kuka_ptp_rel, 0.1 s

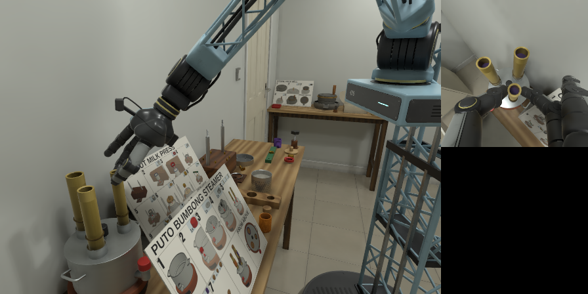R joints -54 58 -45 102 121 29 -6, 851 314 331, 61 23 -76, 36 -93 0, 21, tips 0 -24 175, 30 102 174, 0 21 177, -30 95 176. Torso joints 767. Base. Camera 581 897 605, 4 -94 -34, -100 -4 -1

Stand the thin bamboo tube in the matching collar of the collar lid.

GRIP(22.4)
